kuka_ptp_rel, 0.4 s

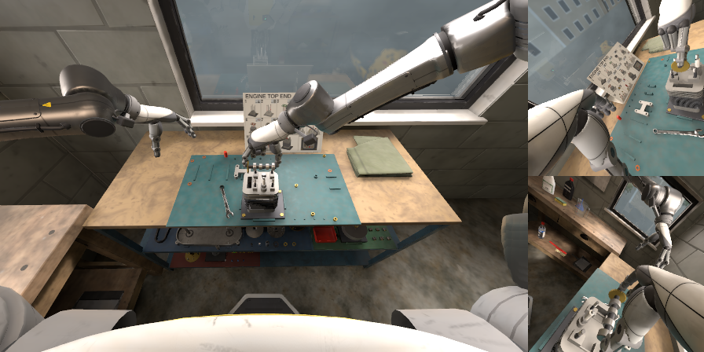R joints 112 48 -128 112 0 15 91, 521 10 263, 0 7 -100, 0 100 7, 57, tips 10 0 134, 17 100 135, 7 48 67, -12 47 60. L joints 74 89 -76 129 77 -44 30, 580 287 297, 0 0 -100, -81 58 0, 104, tips 8 13 132, 25 -115 134, 7 -115 134, -11 -116 130. Torso joints 826. Base. Head 0 50. Camera 133 2 670, 64 0 -77, 0 -100 0

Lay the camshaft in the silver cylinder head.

R: PTP_REL {A1 -1.86, A2 -0.09, A3 0.60, A4 0.28, A5 -0.05, A6 -1.96, A7 -0.36}
R: GRIP(42.2)
